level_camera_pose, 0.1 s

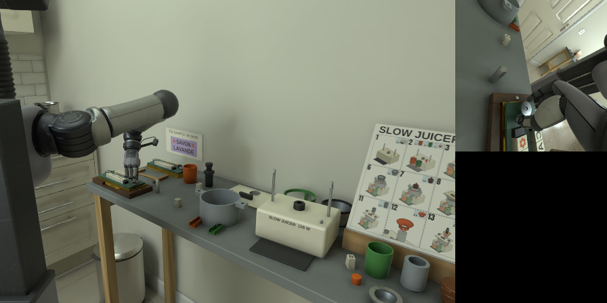R -335 443 1115, 0 100 0, 11 0 -99, 20, tips 13 17 105, 13 62 106, 5 36 62, -8 34 55. Base. Camera 1331, 1 28 96, 100 -2 0
R416611529500600500511500401020t500500500i500500500m500500500r500500500 B500500500

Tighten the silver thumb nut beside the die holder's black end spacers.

R416611529500600500511500401014t500506500i500494500
